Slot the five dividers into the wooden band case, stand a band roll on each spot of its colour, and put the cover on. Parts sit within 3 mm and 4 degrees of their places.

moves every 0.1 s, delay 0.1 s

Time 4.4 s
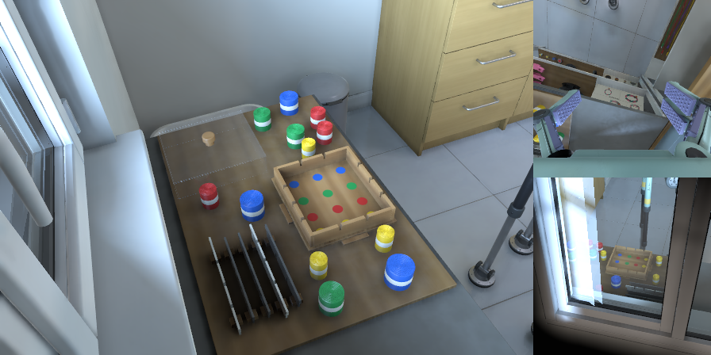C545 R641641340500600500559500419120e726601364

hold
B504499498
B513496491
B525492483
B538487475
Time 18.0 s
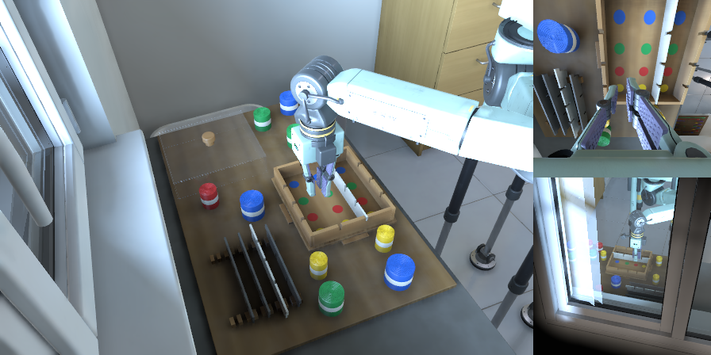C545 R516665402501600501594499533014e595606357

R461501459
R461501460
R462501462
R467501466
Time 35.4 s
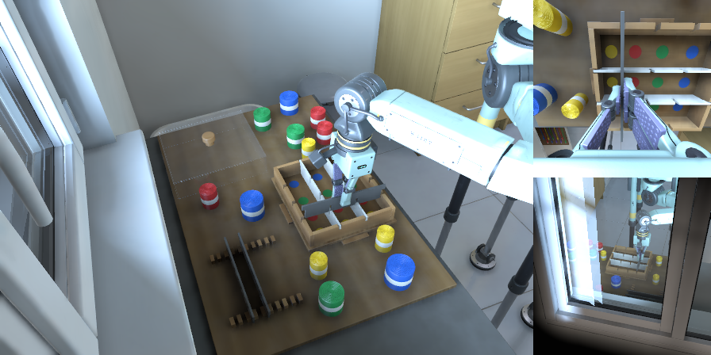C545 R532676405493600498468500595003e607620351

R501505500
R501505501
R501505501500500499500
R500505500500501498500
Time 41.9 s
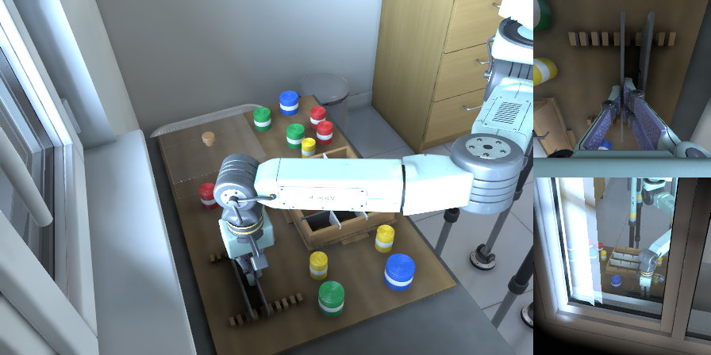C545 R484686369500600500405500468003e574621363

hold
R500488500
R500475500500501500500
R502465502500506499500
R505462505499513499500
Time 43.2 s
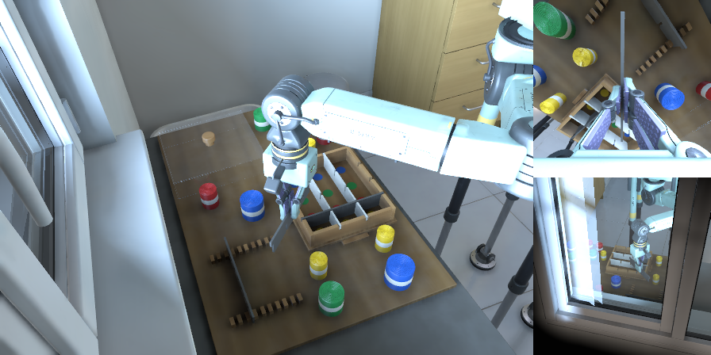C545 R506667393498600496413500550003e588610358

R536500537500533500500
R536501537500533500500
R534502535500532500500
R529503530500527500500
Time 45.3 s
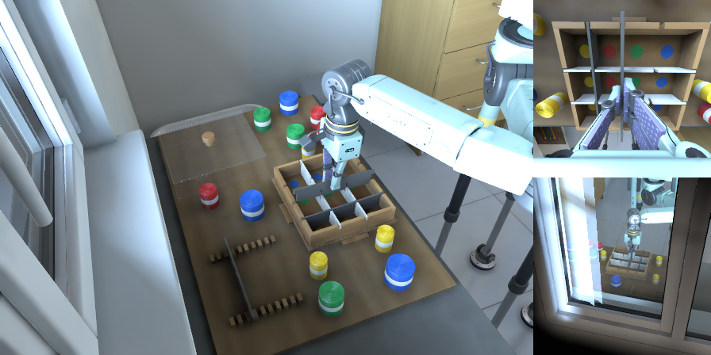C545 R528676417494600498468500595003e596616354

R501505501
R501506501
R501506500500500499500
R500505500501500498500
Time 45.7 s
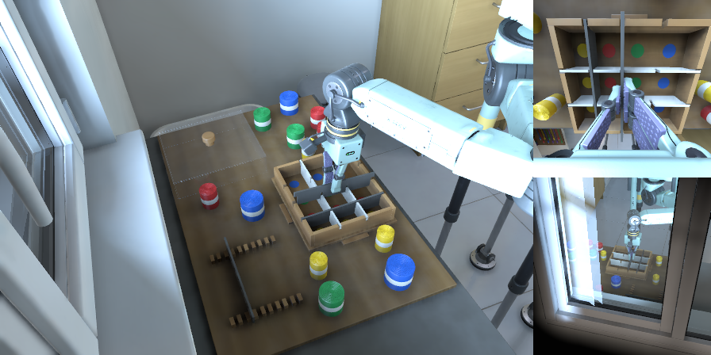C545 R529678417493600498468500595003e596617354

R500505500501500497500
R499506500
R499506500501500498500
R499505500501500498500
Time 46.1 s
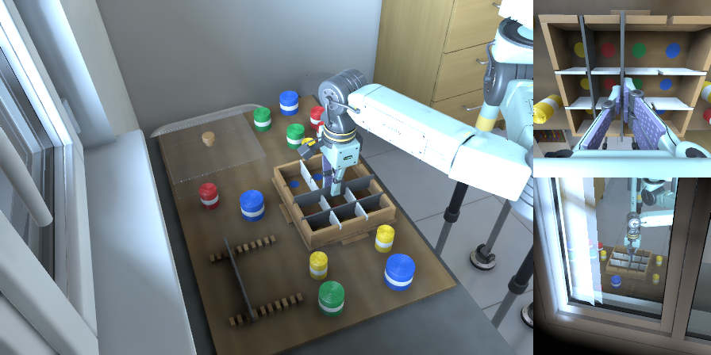C545 R528680417497600499468500595003e594619354

R500505499501500498500
R500505500500500498500
R499505500
R499504500
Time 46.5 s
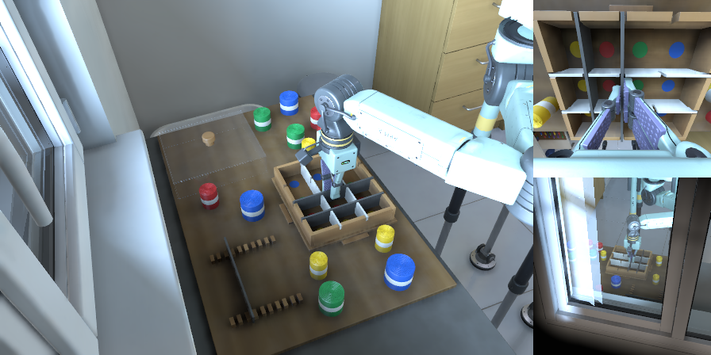C545 R528683417500600500468500595003e593620354

R500503500
hold
hold
R500500500
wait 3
R500500500500500500510
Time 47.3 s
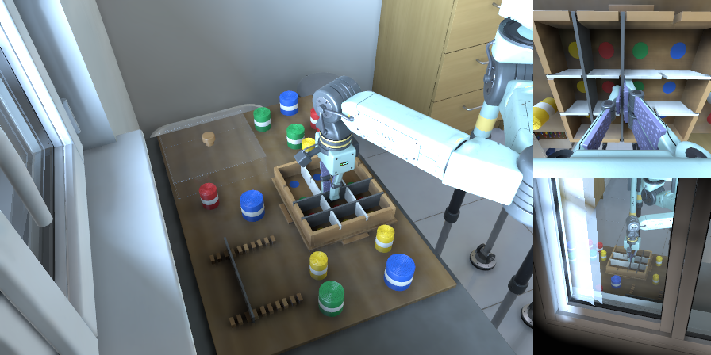C545 R528684417500600500468500595003e593620354

R500500500500500500508
hold
hold
R500495500
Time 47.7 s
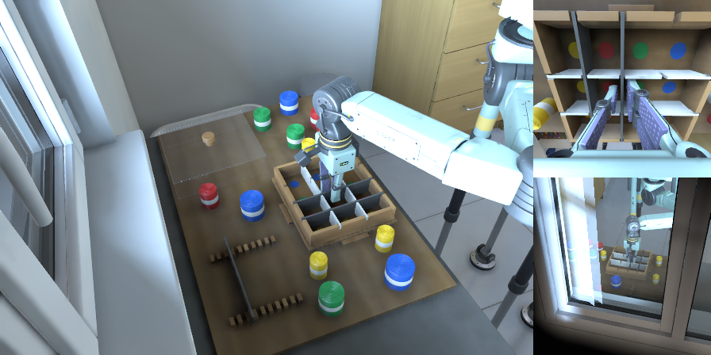C545 R528684417500600500468500595014e593620354

R500484500
R500473499500499500500
R498464498500495500500
R492465493500489500500
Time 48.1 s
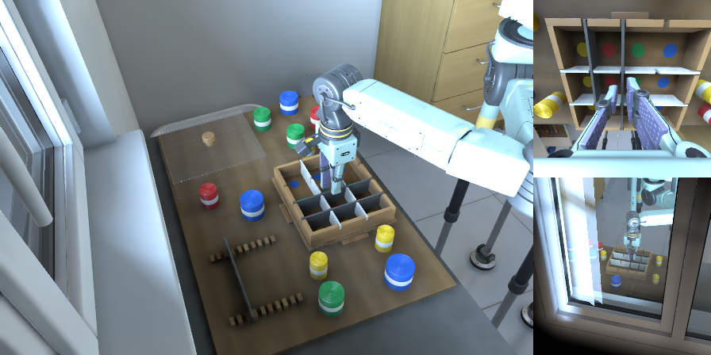C545 R528675417500600500466500594014e593617355

R481475482500481500500
R471486473500474500500
R465495467500470500500
R461499465500468500500
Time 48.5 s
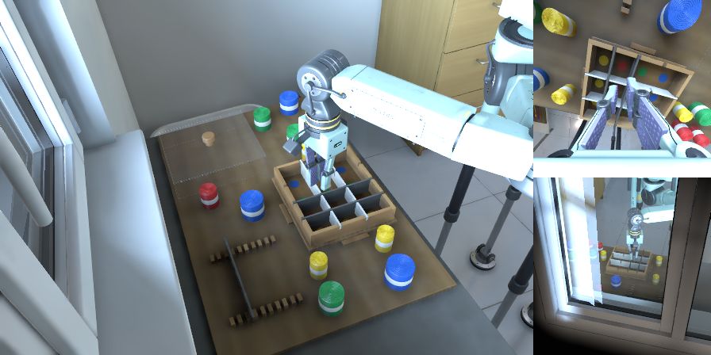C545 R519665408500600500438500579014e593610356

R460501464500468500500
R461501464500468501500e483501507
R461501464499468501500e482502508
R461501463499467501500e478502510
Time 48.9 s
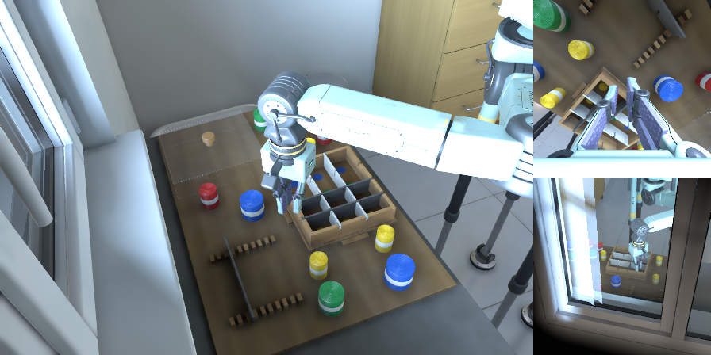C545 R502665392501600501409500541014e587609359

R461500464499468501500
R461501464499468501500
R463501466499470501500
R468501471499474501500
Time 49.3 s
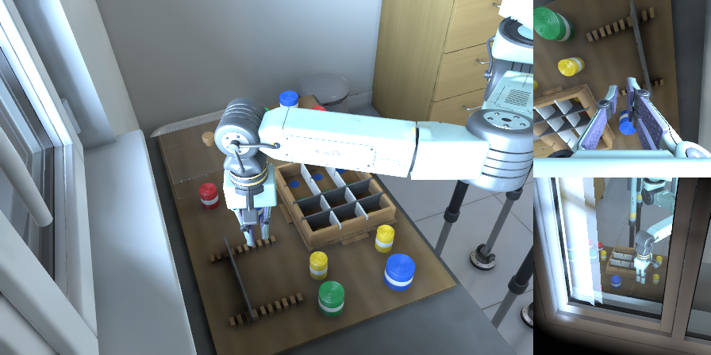C545 R486665376501600501400501494014e576610364

R475501478499480501500
R484501486499488500500
R493501493499494500500
hold
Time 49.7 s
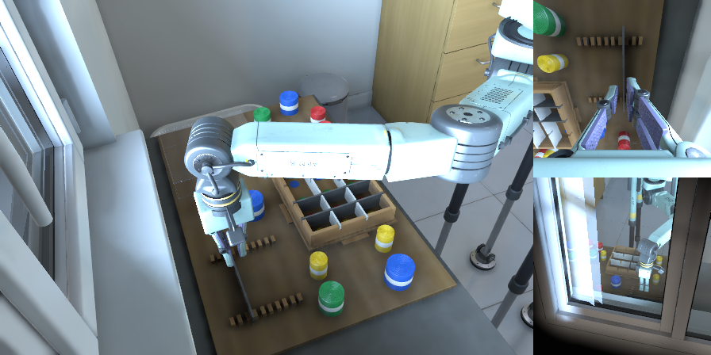C545 R477665367501600501405501469014e566612371

R500500500499500501500
hold
hold
hold
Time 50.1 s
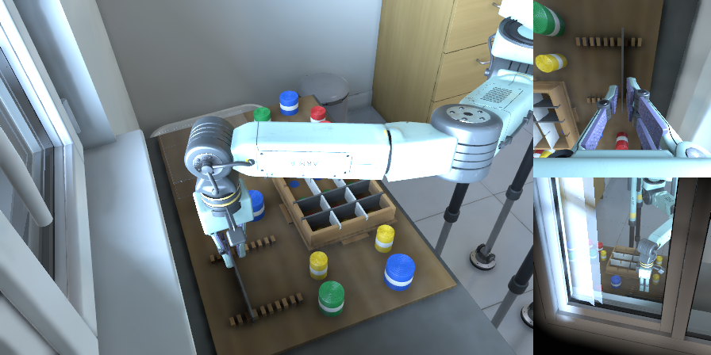C545 R477665367500600500405500468014e566612371

hold
R500501500
hold
R499501500
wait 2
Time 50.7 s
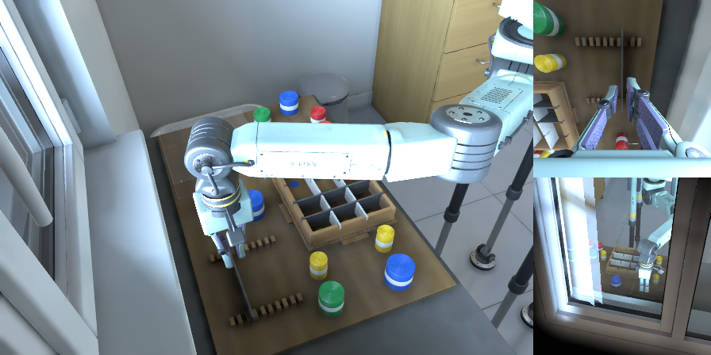C545 R476666367500600500405500468014e566612371

R501510500
R501520500
R500526499
R500528499
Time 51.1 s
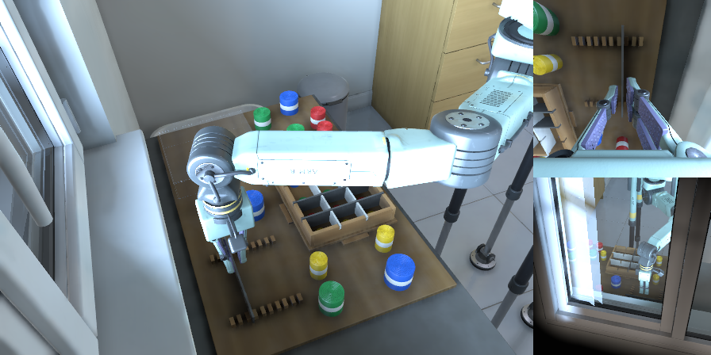C545 R476671367500600500405500468014e567614370

R500527500
R500524500
R500520500
R500515500
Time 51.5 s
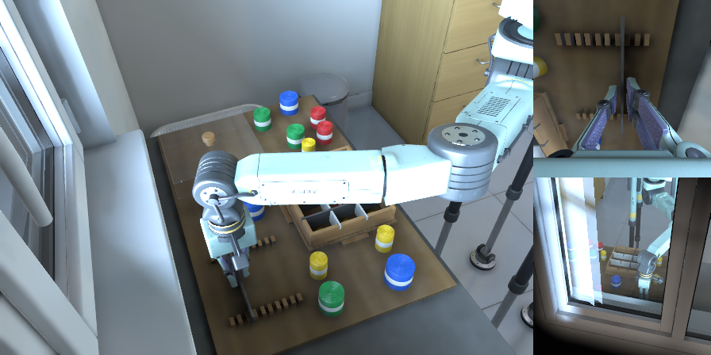C545 R477683367500600500405500468014e567619369

R500508500
R500503500
hold
R500500500500500500486
hold
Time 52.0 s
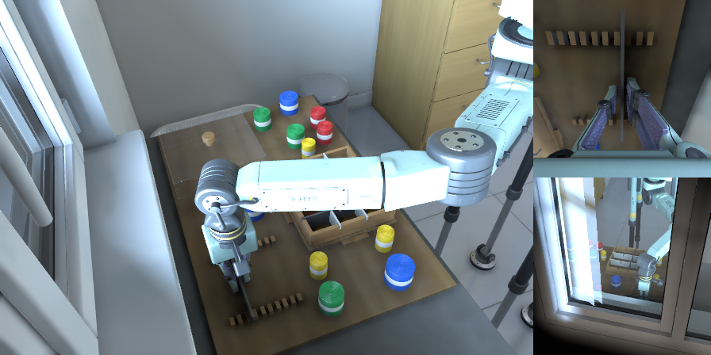C545 R477686367500600500405500468014e567621368

hold
hold
hold
hold
hold
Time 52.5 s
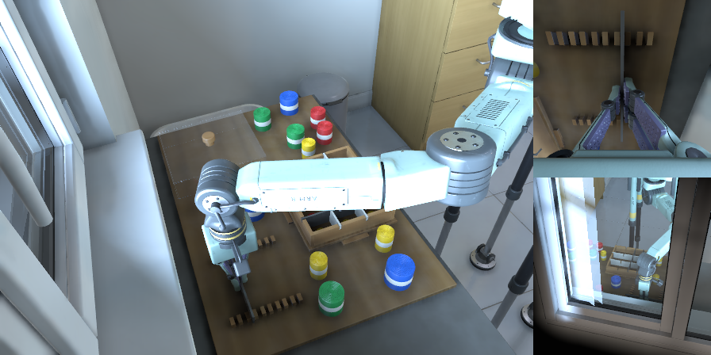C545 R477686367500600500405500468004e567621368

hold
hold
hold
hold
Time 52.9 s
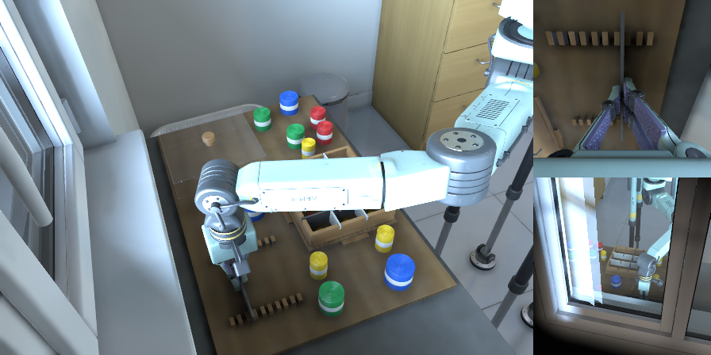C545 R477686367500600500405500468003e567621368

hold
R500487500
R500474500500501500500
R502464502500506500500
R505462507499512500500
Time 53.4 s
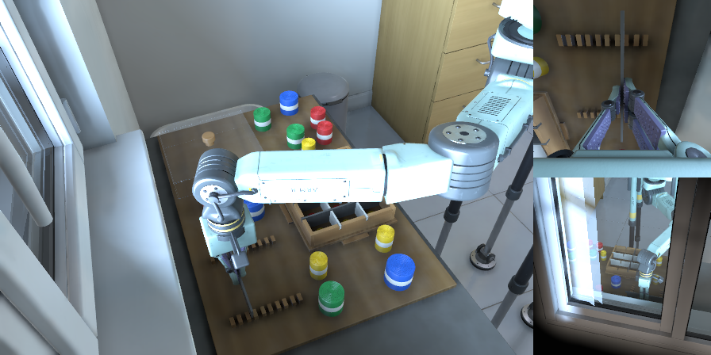C545 R476680367500600500405500468003e567619369

R513470516499518500500
R522481527499522499500
R528492534499525499500
R531497540499528499500
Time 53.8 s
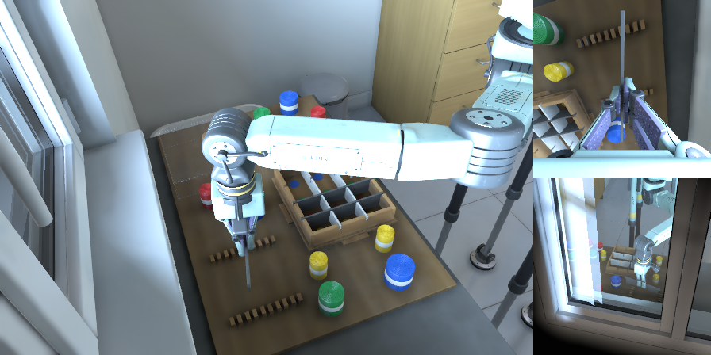C545 R483667376499600498400499497003e572611367

R533500541500529499500
R532500541500528499500
R533501542500529500500e514501492
R533500543500529500500e512503493
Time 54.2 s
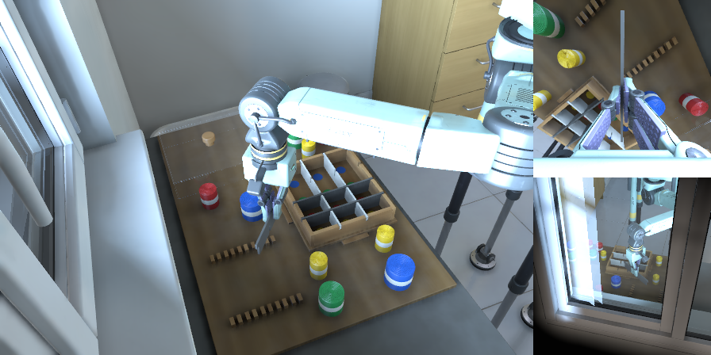C545 R497667394498600496408500540003e581608362

R533500541501528499500
R533500542500528499500
R532501541500528500500
R532501542500529500500
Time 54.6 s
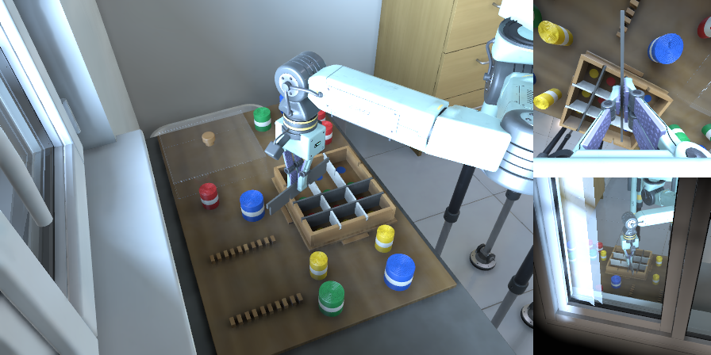C545 R511667412496600496433500574003e585608360

R530501539500527500500
R527503535500523501500
R518509524500515501500
R509513512501507500500
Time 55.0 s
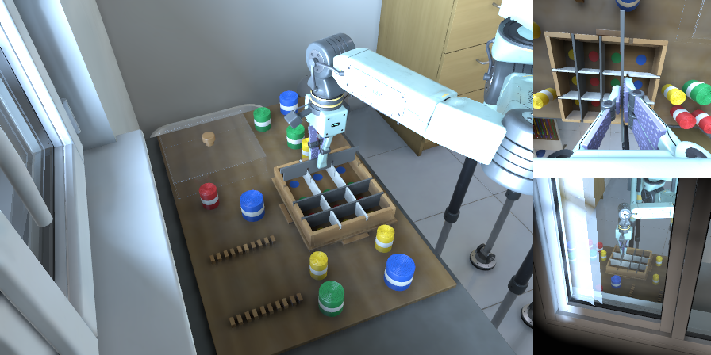C545 R523668428493600497465500594003e585608360

R503510504
R501504501500501500500
hold
R500500500500500500500
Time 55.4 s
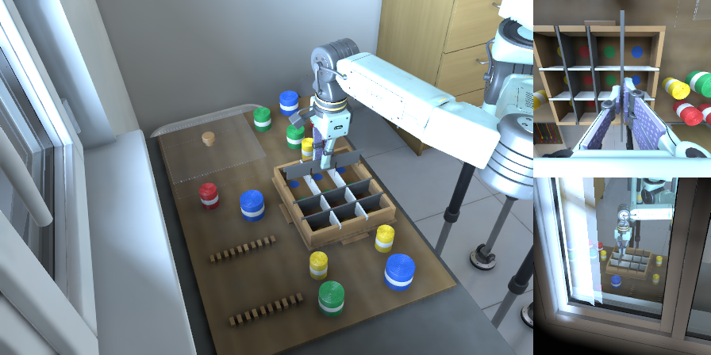C545 R524671430493600498468500595003e584610360

hold
R499502500
R499504501
R500505501
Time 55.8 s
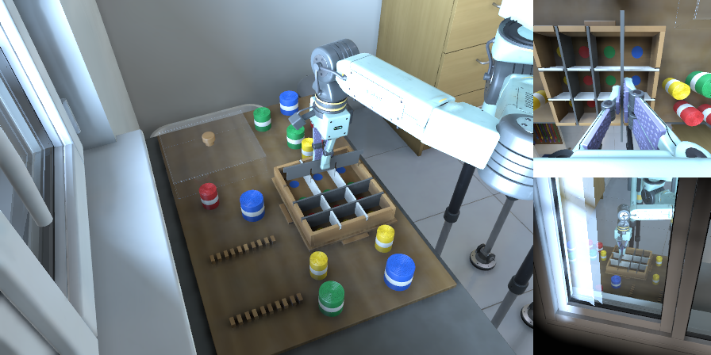C545 R524672430493600498468500595003e584610360

R500505500
R500505500
R500505500
R500505500
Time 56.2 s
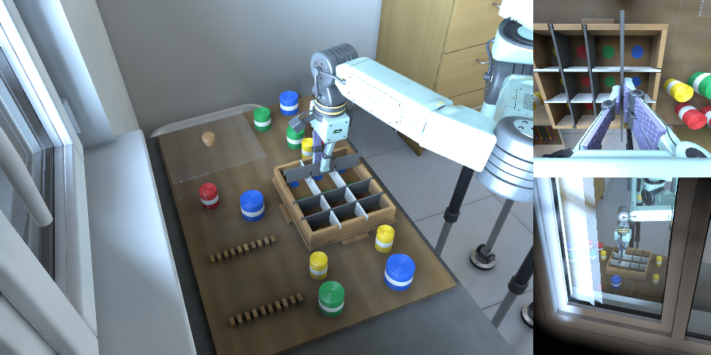C545 R524674430493600498468500595003e584611360

R500505500
R501505500
R501505500
R501505500
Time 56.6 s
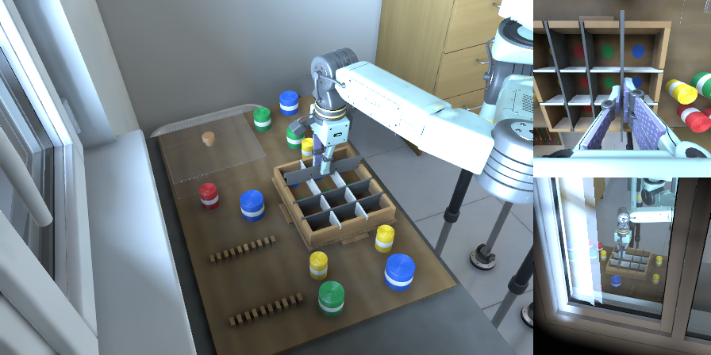C545 R524676430493600498468500595003e583612360

R501505501
R501505500
R500506500501500498500
R499506500
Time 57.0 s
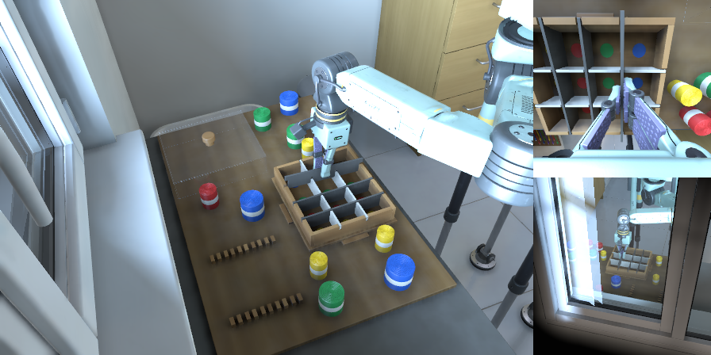C545 R524679430493600498468500595003e583613360

R499505500500500498500
R499505500500500498500
R499505500501500498500
R499505500501500498500
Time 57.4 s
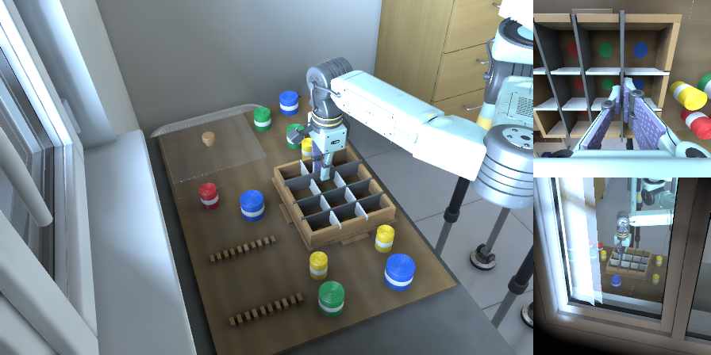C545 R524681430497600499468500595003e582615360

R500505500501500498500
R500505500
R500505500500500499500
R500503500
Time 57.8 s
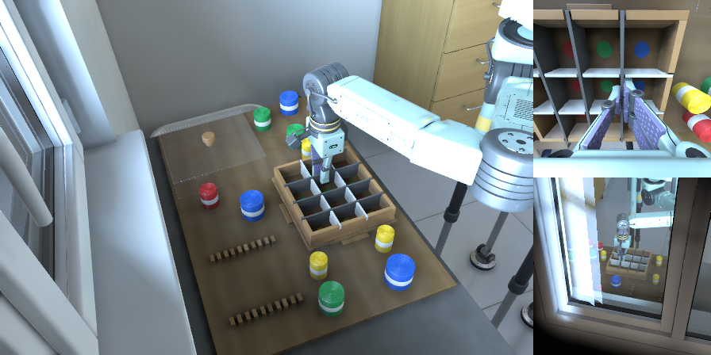C545 R524683430499600500468500595003e581616360

R500502500
hold
hold
R500500500
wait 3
R500500500500500500510
R500500500500500500508
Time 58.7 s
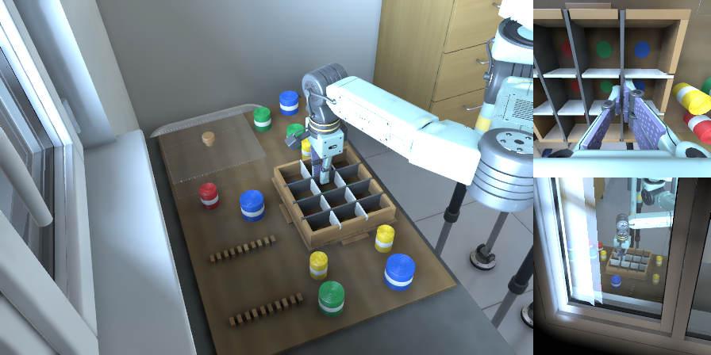C545 R524684430500600500468500595003e581616360

hold
hold
hold
hold
R500496500
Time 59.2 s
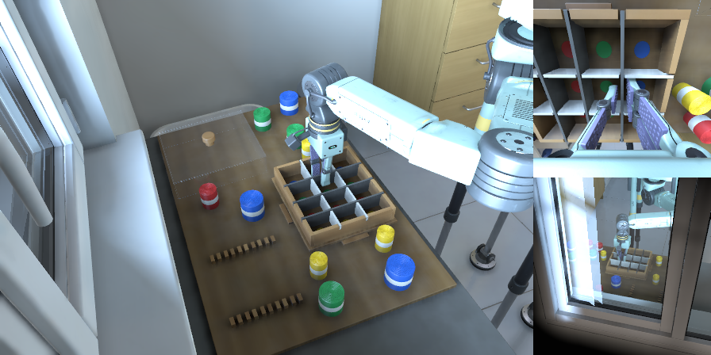C545 R524684430500600500468500595014e581616360

R500486500
R499476501500500500540
R496468506500502500540
R491469516500504500540
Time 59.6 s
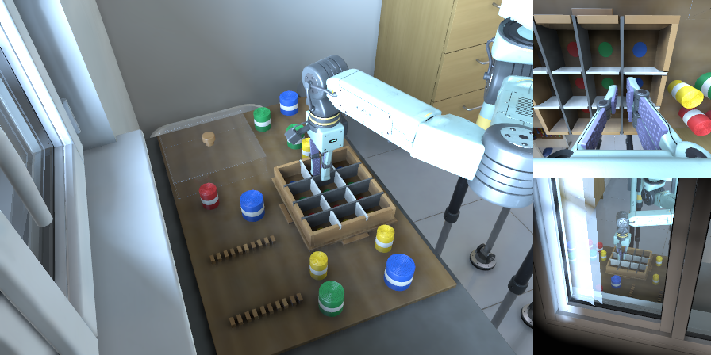C545 R524678430500600500468500595015e581614361

R485482529500505500539
R480493539500507500500
R476499543500508500500
R476500544500507500500
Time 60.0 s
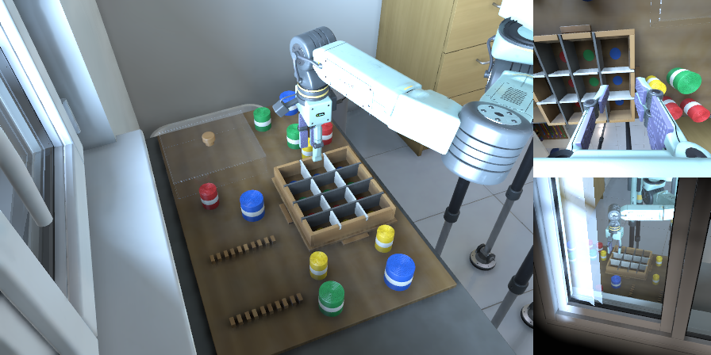C545 R517669442500600500476500597046e571609369

R476500545500507500500
R475500546500508501500
R475500546500508501500e468506540
R475500546500508501500
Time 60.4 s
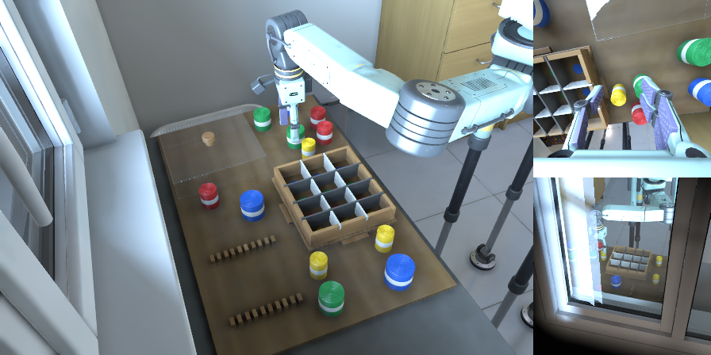C545 R506669461501600500487500599060e554609385

R475501546501508501500
R477501544501508501500
R478500542500507501500
R480502536500506501500
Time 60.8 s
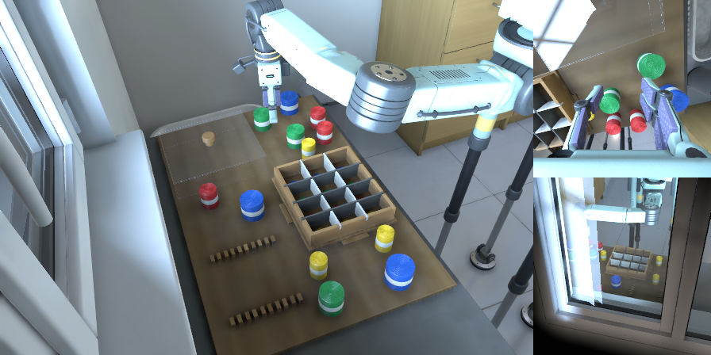C545 R495669481500600500499500600060e542611403

R486507524500505501500
R492508512501503501500
R497505504
hold
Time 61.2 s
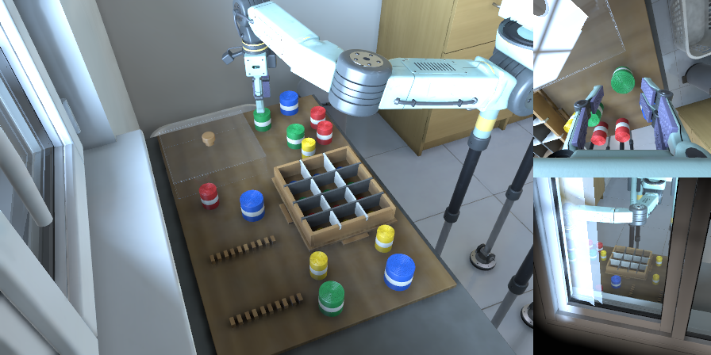C545 R489671492500600500506500600060e537613416

R500500500500500500500
hold
hold
R499509499
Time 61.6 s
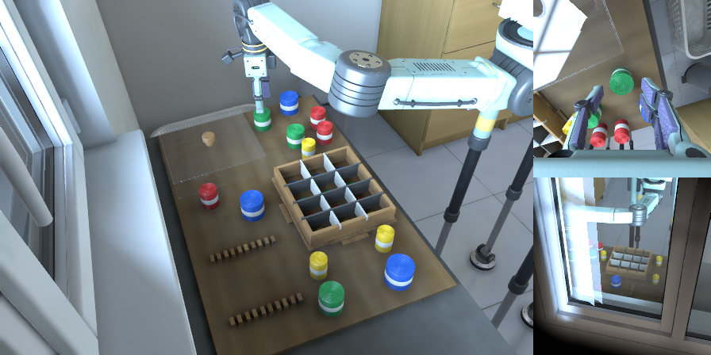C545 R489671492500600500506500600060e537613416

R499518499
R500520499
R500516500
R500509500
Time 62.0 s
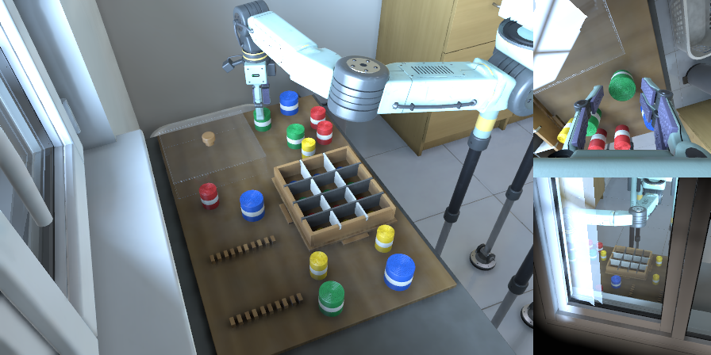C545 R488677492500600500506500600060e536616415

hold
hold
R500499500500500500474
hold
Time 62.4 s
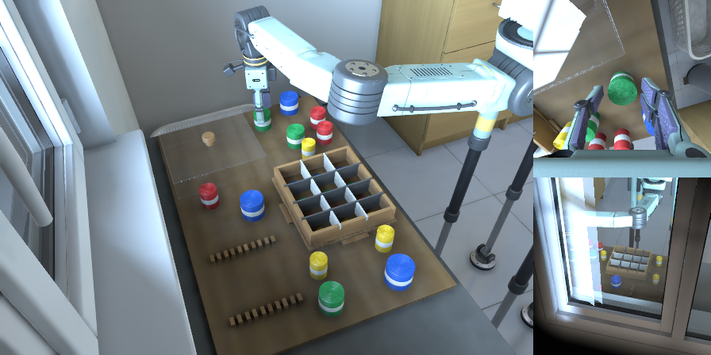C545 R488680492500600500506500600060e536617415

hold
hold
hold
hold
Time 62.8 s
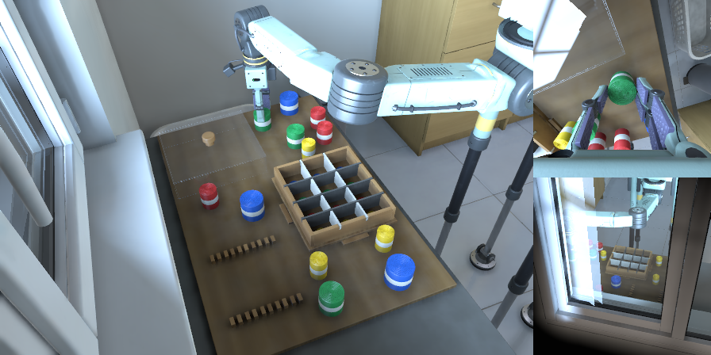C545 R488679492500600500506500600044e536617415

hold
hold
hold
hold
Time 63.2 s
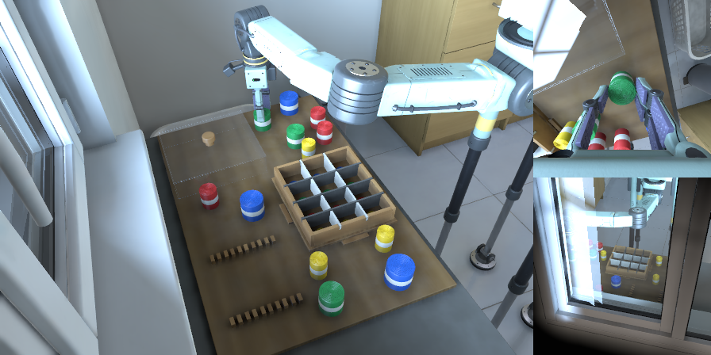C545 R488679492500600500506500600043e536617415

R500487500
R500474500500501500500
R501463498500502500500
R502460494500503500500
